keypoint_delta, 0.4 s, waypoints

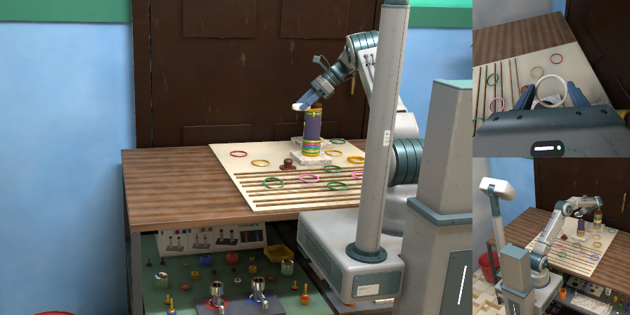R 247 389 1826, -71 71 -2, -4 -1 100, 65. Base. Camera 599, 1 31 95, 100 -3 0

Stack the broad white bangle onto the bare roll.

R546500485502499501498499487 B500500500
